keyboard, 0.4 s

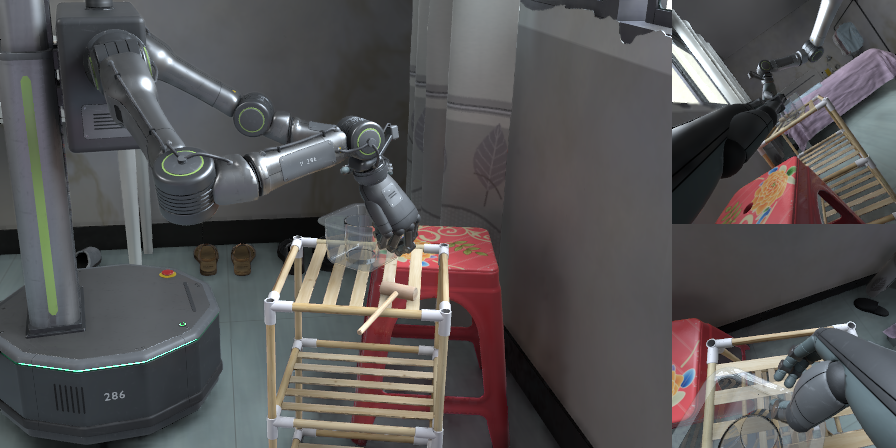R 112 593 1517, -13 82 55, 73 46 -51, 24, tips 18 34 148, 28 77 149, 7 77 149, -12 48 79, -25 47 71. L 75 665 1962, -2 79 -62, 2 62 79, 35, tips 66 -123 88, 32 -171 115, 6 -182 121, -21 -173 116, -48 -146 101. Camera 1205, 0 35 94, 100 -1 0

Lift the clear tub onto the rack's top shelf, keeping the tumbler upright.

R> a14 r50 s22 k1 e3 j1 z11 thumb 0 -8 0 index 0 6 0 middle 0 7 0
